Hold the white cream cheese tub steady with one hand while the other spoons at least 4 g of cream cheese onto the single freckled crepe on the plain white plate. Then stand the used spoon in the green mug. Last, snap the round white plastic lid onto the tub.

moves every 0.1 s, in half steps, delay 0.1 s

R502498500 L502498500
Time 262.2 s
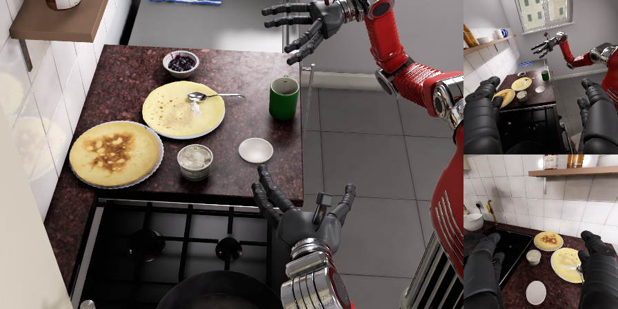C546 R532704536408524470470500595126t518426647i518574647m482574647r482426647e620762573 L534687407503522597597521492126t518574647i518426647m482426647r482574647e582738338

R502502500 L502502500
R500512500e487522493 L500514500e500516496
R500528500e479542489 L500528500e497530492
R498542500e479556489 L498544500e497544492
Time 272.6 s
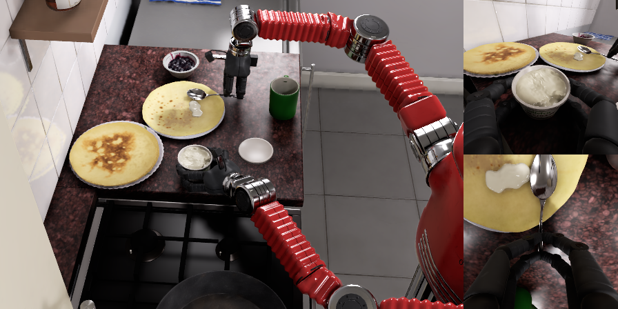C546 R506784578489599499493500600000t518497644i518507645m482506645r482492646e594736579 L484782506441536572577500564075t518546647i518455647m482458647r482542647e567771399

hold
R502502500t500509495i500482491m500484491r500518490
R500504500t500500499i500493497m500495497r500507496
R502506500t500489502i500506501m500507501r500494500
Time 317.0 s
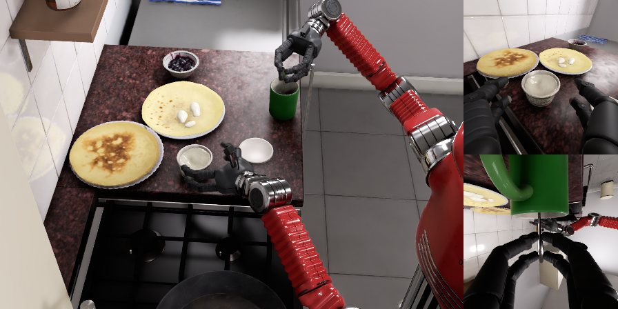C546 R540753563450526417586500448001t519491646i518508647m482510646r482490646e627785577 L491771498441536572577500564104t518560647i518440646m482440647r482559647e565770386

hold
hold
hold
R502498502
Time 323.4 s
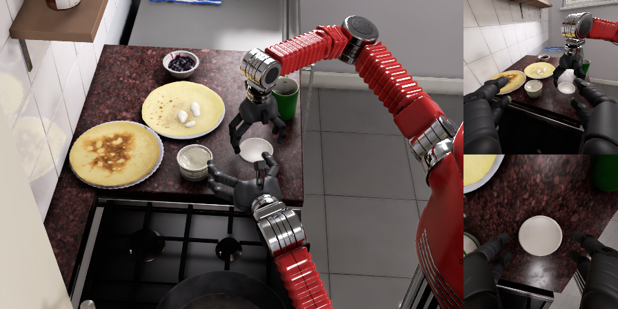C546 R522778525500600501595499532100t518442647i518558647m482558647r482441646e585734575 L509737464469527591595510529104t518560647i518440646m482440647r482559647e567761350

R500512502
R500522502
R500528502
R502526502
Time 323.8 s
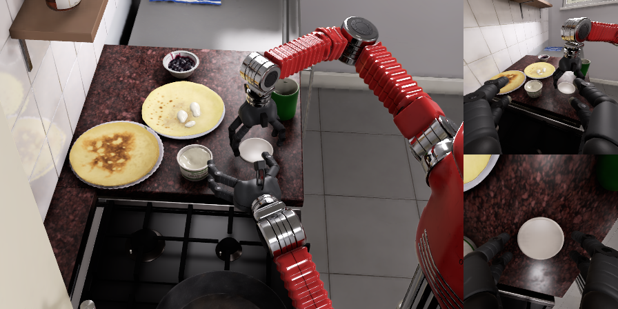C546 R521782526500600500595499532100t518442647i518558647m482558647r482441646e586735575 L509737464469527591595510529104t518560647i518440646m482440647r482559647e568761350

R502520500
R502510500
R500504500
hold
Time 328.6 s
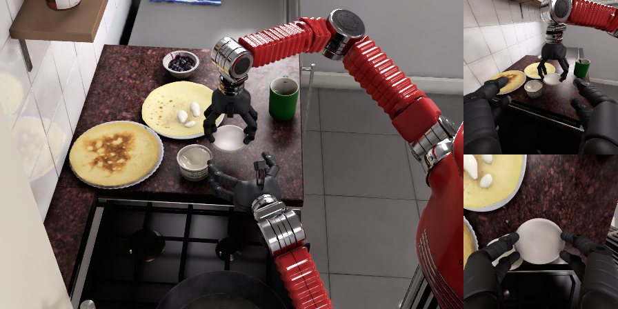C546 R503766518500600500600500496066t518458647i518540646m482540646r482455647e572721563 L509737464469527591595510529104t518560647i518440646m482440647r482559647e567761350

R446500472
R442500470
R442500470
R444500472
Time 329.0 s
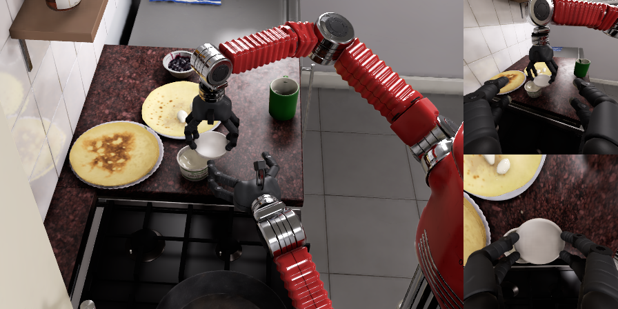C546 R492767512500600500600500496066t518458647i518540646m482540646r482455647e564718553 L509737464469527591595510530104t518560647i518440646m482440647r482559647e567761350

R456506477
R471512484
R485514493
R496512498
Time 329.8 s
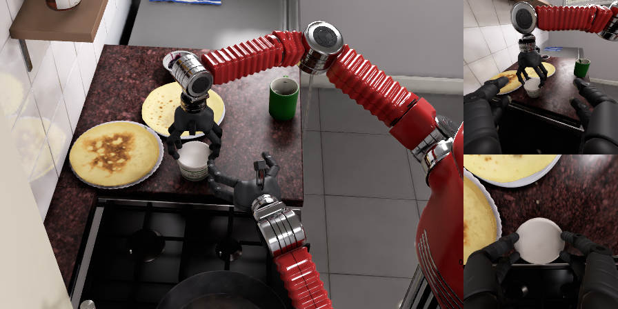C546 R483770508500600500600500496066t518458647i518540646m482540646r482455647e557718544 L509737464469527591595510529104t518560647i518440646m482440647r482559647e567761350

Rr500510499
hold
R502500500
R502502500
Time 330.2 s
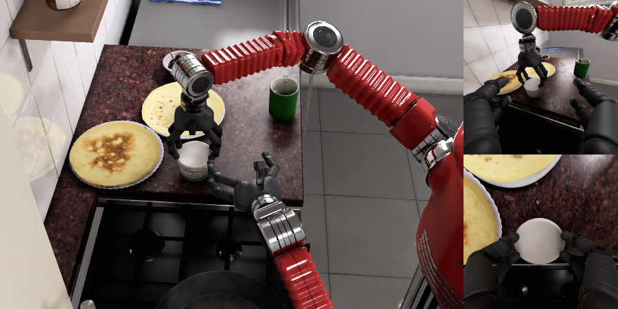C546 R483770508500600500600500496066t518458647i518540646m482540646r482455647e557718544 L509737464469527591595510529104t518560647i518440646m482440647r482559647e567761350

R502504502
R502504502
R502504502
R502504500
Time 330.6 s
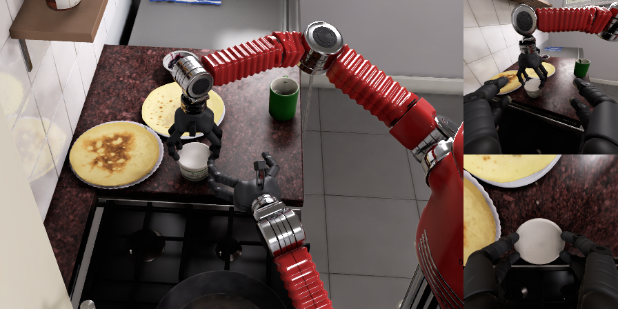C546 R483772508500600500600500496066t518458647i518540646m482540646r482455647e557719545 L509737464469527591595510529104t518560647i518440646m482440647r482559647e567761350

R502504500
R502496500
hold
hold
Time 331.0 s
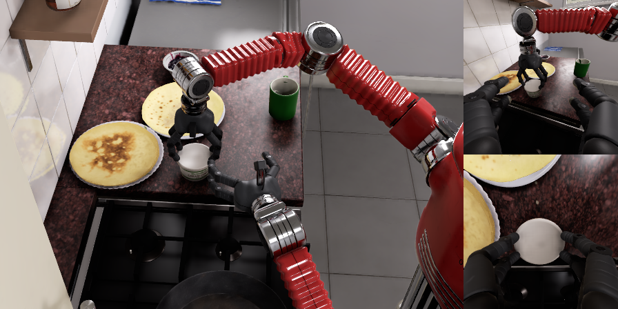C546 R483772508500600500600500496066t518458647i518540646m482540646r482455647e557719545 L509737464469527591595510529104t518560647i518440646m482440647r482559647e567761350

hold
hold
hold
R502498500
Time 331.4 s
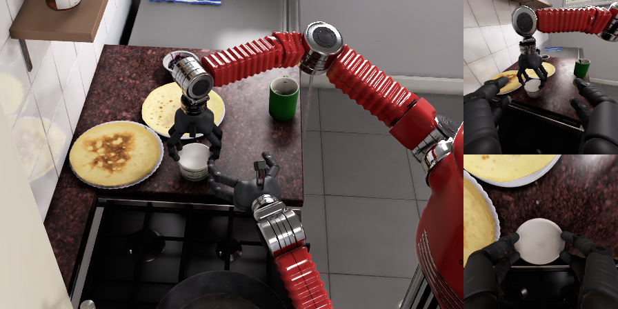C546 R483772508500600500600500496066t518458647i518540646m482540646r482455647e557719545 L509737464469527591595510529104t518560647i518440646m482440647r482559647e567761350

R502502500
R502506502
R502512502
R502518502m500495500
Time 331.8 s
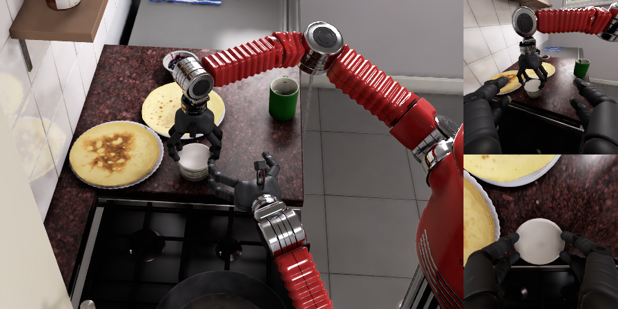C546 R483772508499600499600501496066t518458647i518540646m482540646r482455647e557719545 L509737463469527591595510529104t518560647i518440646m482440647r482559647e567761350

R502524502
R502528502
R502532502
R500534502m500495500
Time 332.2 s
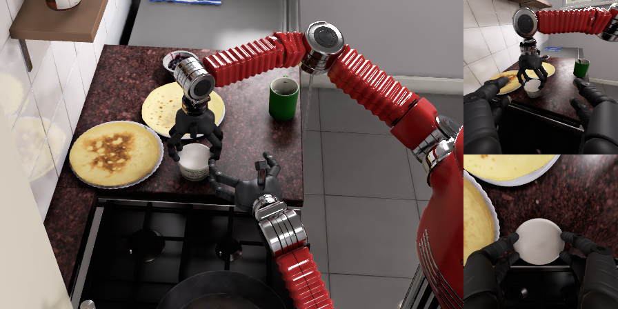C546 R483773508499600499600501496066t518457647i518540645m482540646r482454646e557719545 L510737463469527591595510529104t518560647i518440646m482440647r482559647e568761350

hold
R500530502
R500522502
R500512502
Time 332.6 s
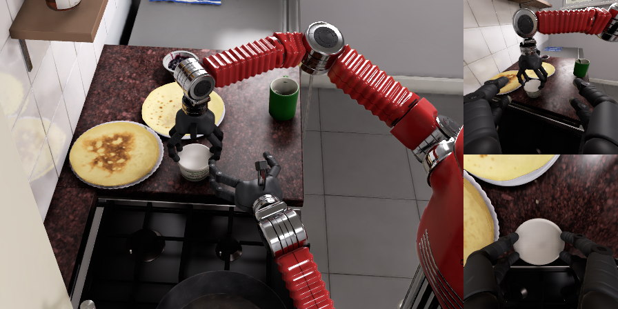C546 R483773508499600499600501496066t518457647i518540645m482540645r482454646e557719545 L510737463469527591595510529104t518560647i518440646m482440647r482559647e568761350

R500504502
R502496502
R502496502
R502496502i500493499m500494500
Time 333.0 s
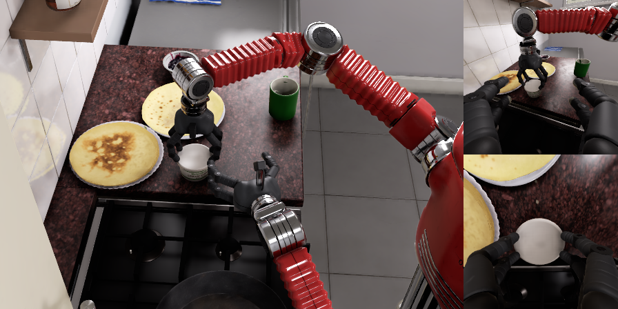C546 R483773508500600499600500496066t518458647i518540646m482541646r482455646e557719545 L509737463469527591595510529104t518560647i518440646m482440647r482559647e567761350

hold
hold
hold
hold
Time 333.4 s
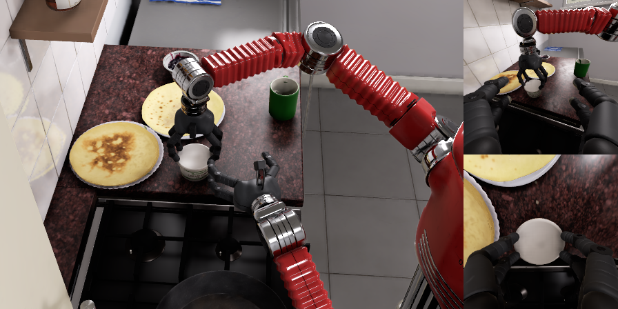C546 R483773508500600500600500496066t518458647i518540646m482540646r482455646e557719545 L509737464469527591595510529104t518560647i518440646m482440647r482559647e567761350

hold
hold
hold
Rt500501500i500496500m500496500r500507500
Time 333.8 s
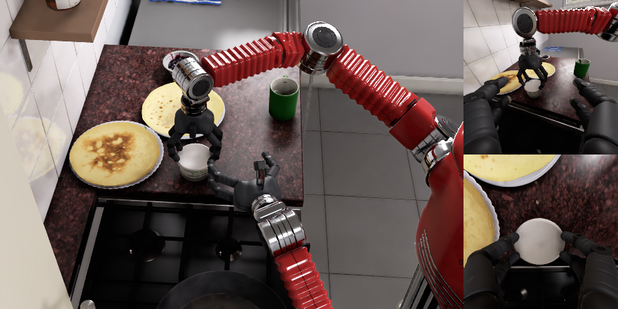C546 R483773508500600500600500496066t518458647i518540646m482540646r482455646e557719545 L509737464469527591595510529104t518560647i518440646m482440647r482559647e567761350

Ri500499500m500499500r500502500
Rt500499500i500500501m500500501r500499500
Ri500501501m500501501
Rt500498500i500502501m500502501r500498500
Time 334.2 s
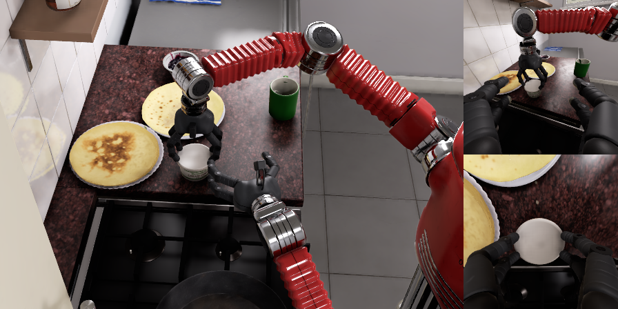C546 R483773508500600500600500496066t518458647i518540646m482540647r482455646e557719545 L509737464469527591595510529104t518560647i518440646m482440647r482559647e567761350

Rt500498500r500498500
Rt500496500i500504500m500505500r500495500
Rt500492500i500509500m500511500r500493500
Rt500491500i500511500m500514499r500493500
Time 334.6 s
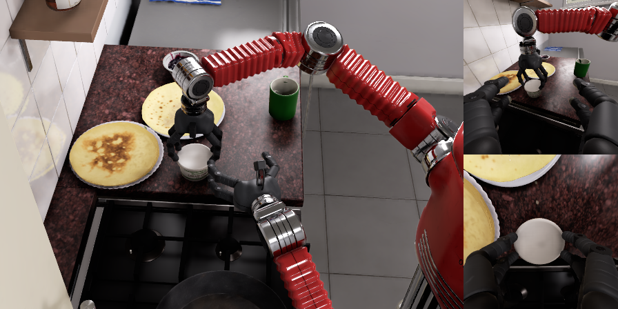C546 R483773508500600500600500496073t518454647i518543647m482544647r482451646e557719545 L509737464469527591595510529104t518560647i518440646m482440647r482559647e567761350

Rm500509499r500496500
Rm500503500
hold
hold
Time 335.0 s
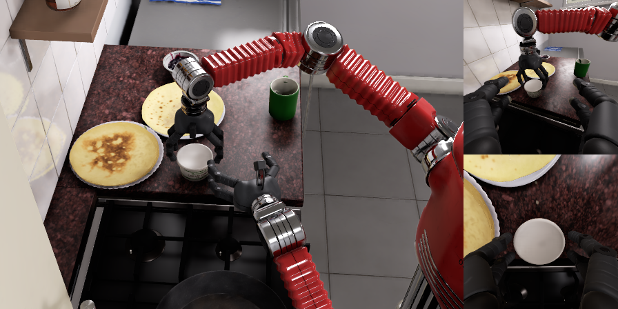C546 R483773508500600500600500496090t518446647i518553647m482554647r482446647e557719545 L509737464469527591595510529104t518560647i518440646m482440647r482559647e567761350

hold
R502494500t500498500i500502500m500501500r500499500
R502486500t500496500i500505500m500504500r500496500
R502472500t500496500
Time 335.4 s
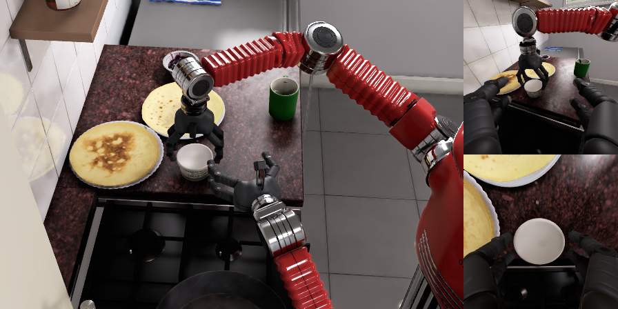C546 R483772508500600500600500496093t518445647i518554647m482554647r482446647e557719545 L509737464469527591595510529104t518560647i518440646m482440647r482559647e567761350

R504454500
R506440502500500504500
R512436503501500512500
R520438507501500520500
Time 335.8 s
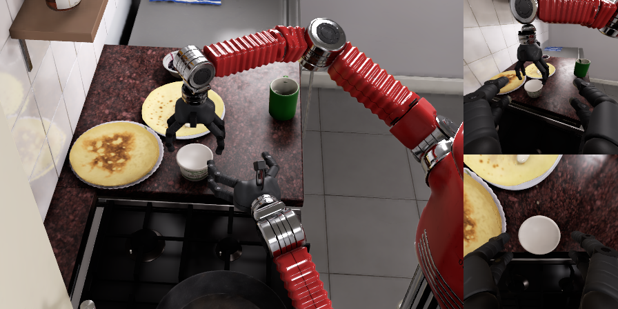C546 R483763508498600500600502496099t518442647i518558647m482557647r482442647e558715544 L509737463469527591595510529104t518560647i518440646m482440647r482559647e567761350

R529438510502500528500
R533444510502500532500
R533450510502500530500
R527456508502500526500
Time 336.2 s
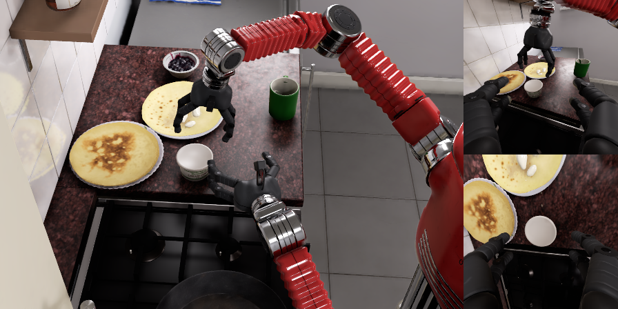C546 R488751510477597501597523496099t518442647i518558647m482557647r482442647e567712553 L509737464469527591595510529104t518560647i518440646m482440647r482559647e567761350

R519468507501500518500
R512478505501500512500
hold
hold
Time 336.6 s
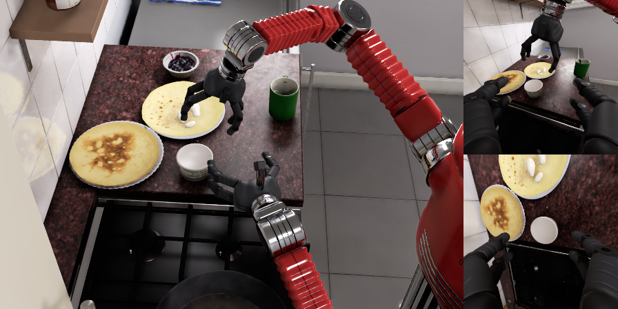C546 R491746511466594502594535496099t518442647i518558647m482557647r482442647e573712559 L509737464469527591595510529104t518560647i518440646m482440647r482559647e567761350

hold
hold
hold
hold
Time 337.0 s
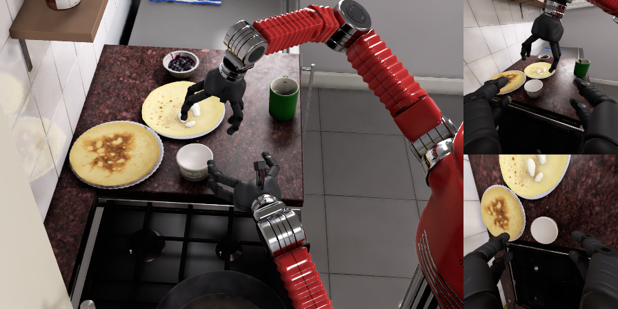C546 R491746511466594502594534496099t518442647i518558647m482557647r482442647e574712559 L509737464469527591595510529104t518560647i518440646m482440647r482559647e567761350

R502496500
hold
hold
hold
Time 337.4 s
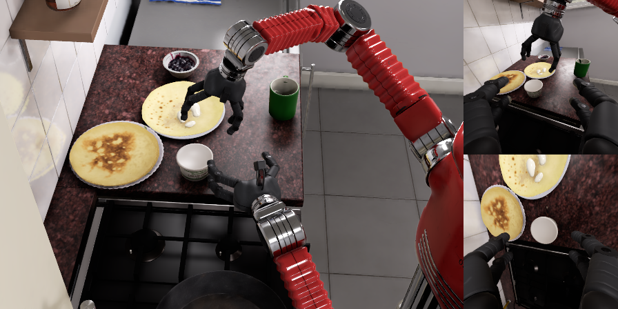C546 R491745511466594502594534496099t518442647i518558647m482557647r482442647e574712559 L509737464469527591595510529104t518560647i518440646m482440647r482559647e567761350

hold
hold
hold
hold
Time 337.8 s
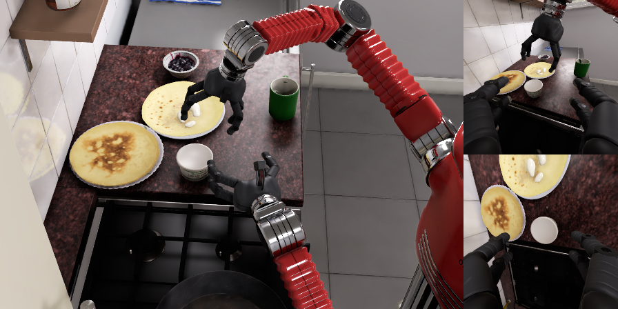C546 R491745511466594502594534496099t518442647i518558647m482557647r482442647e574712559 L509737464469527591595510529104t518560647i518440646m482440647r482559647e567761350

hold
hold
hold
hold
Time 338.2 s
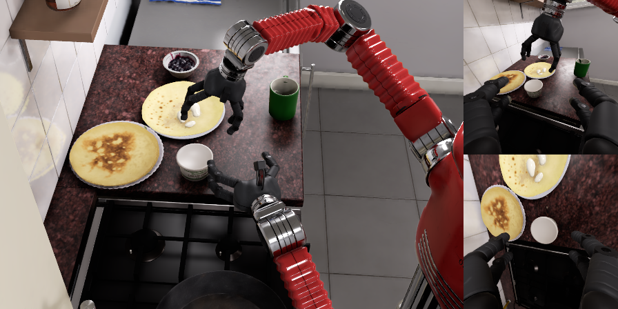C546 R491745511466594502594534496099t518442647i518558647m482557647r482442647e574712559 L509737464469527591595510529104t518560647i518440646m482440647r482559647e567761350

done
